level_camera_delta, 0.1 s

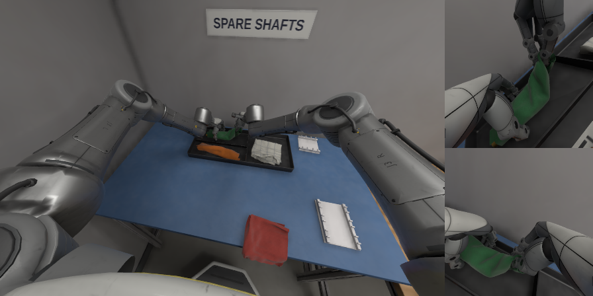R 86 550 688, -28 96 10, 12 -7 99, 0, tips 17 40 135, 26 54 136, 9 54 137, -11 51 131. L -19 612 700, 7 100 0, -44 4 -90, 61, tips 12 -12 134, 24 -89 135, 6 -89 135, -11 -89 131. Base. Head 12 46. Camera 635, 0 72 69, 100 0 0

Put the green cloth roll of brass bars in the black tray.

R502505499500500500500t506543477i493477489m496485492r500501500 L499501500500500500501t500501499i500499500m499498500r499495500 B500500500
